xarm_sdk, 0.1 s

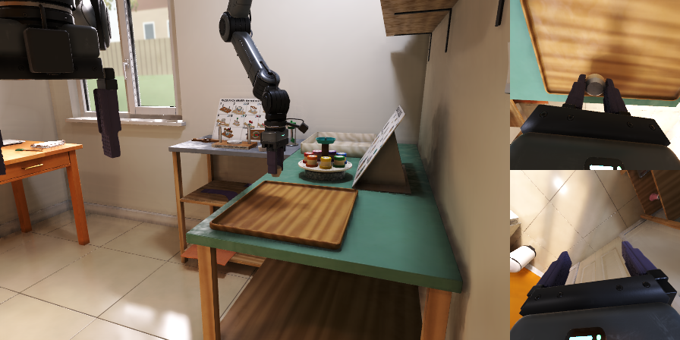R 442 -400 307, 0 0 -100, 0 100 0, 94. L 91 250 106, 0 0 -100, 36 -93 0, 35. Base. Camera 834 -465 374, -74 62 -26, 65 76 -2
right.set_servo_cartesian([442.4, -399.9, 306.6, 180.0, 0.0, 180.0])
right.set_gripper_position(850)
left.set_servo_cartesian([90.8, 249.8, 105.8, 179.8, -0.1, 20.9])
left.set_gripper_position(315)
base.move(0.0, 0.0, 0.0)

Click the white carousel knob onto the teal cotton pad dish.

right.set_servo_cartesian([442.3, -399.4, 306.7, 180.0, 0.0, 180.0])
left.set_servo_cartesian([89.7, 299.4, 121.8, 179.9, -0.1, 20.9])
left.set_gripper_position(228)
